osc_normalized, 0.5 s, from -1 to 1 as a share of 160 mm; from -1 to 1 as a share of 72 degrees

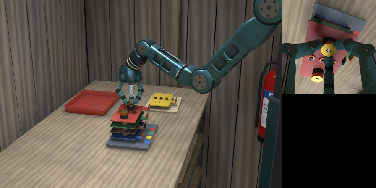R 323 -477 983, 0 0 -100, -59 80 0, 24, tips 0 -22 151, 17 10 151, -17 10 151. Base. Camera 1003 840 1555, -45 -82 -34, -87 49 0

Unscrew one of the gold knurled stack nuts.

[-0.004, 0.001, -0.005, 0.005, -0.001, 0.651, 0.88, 0.000, 0.017, -0.011, -0.019, -0.012, -0.013, 0.012, -0.006, -0.012, 0.000, 0.000, 0.000]
